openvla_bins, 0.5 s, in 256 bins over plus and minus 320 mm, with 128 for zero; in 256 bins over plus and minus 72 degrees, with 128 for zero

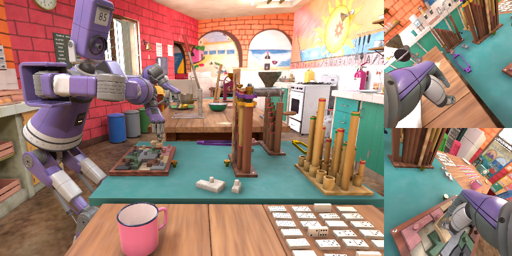R -146 43 1053, 1 98 22, 42 20 -89, 3, tips 16 33 124, 16 57 126, 7 45 63, -10 43 56. L -104 -123 1332, 1 97 23, -99 -2 13, 14, tips 15 -26 125, 15 -67 125, 6 -44 74, -10 -40 66. Base. Camera 1128, -1 -97 -22

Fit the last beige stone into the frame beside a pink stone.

131 136 138 127 134 129 0 128 128 128 128 128 128 128 128 128 128 128 128 128 128 128 128 128 128 38 128 128 128 128 128 128 128 128 128 128 128 128 128 128 128
